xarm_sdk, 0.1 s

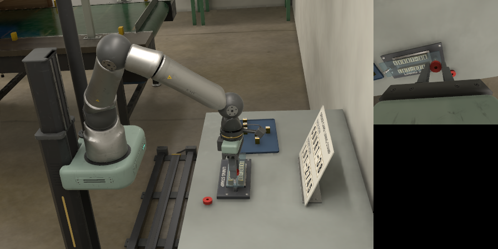R 494 -175 87, 0 0 -100, -13 -99 0, 28. Base. Camera 596 -1552 977, -15 87 -46, 99 12 -9
arm.set_servo_cartesian([494.5, -175.0, 86.6, 179.9, -0.1, -7.6])
arm.set_gripper_position(220)
base.move(0.0, 0.0, 0.0)

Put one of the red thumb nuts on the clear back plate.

arm.set_servo_cartesian([493.7, -174.4, 81.6, 180.1, 0.1, -7.6])
arm.set_gripper_position(2)
base.move(0.0, 0.1, 0.0)
